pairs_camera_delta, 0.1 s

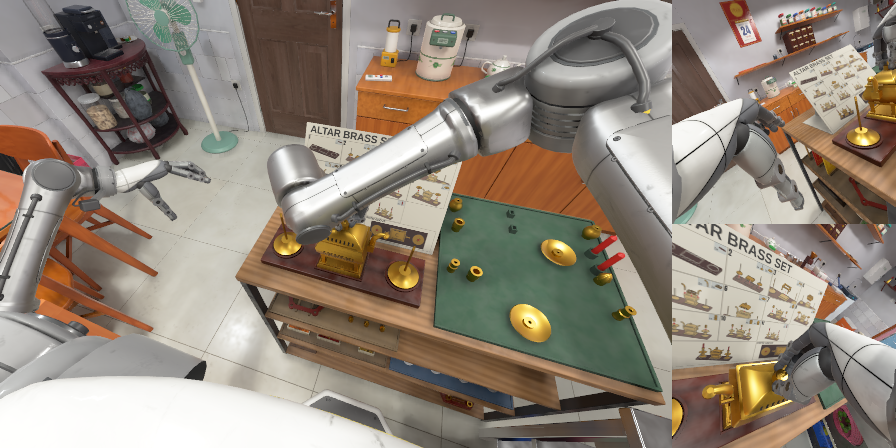R 20 -4 606, -1 61 79, 84 -42 33, 13, tips 16 35 134, 26 64 136, 7 64 135, -12 47 60. L -372 -67 667, 44 47 77, -55 81 -18, 104, tips 9 10 133, 25 -112 135, 6 -113 135, -11 -113 131. Base. Camera 652, 0 -63 -78

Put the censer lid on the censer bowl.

R: position x=+0 y=+1 z=+0 grip=-12 thumb thumb_x=-1 thumb_y=+13 thumb_z=-4 index index_x=-2 index_y=-7 index_z=-2 middle middle_x=+0 middle_y=-5 middle_z=-2 ring ring_x=+0 ring_y=+0 ring_z=+0 | L: position x=+0 y=+0 z=+0
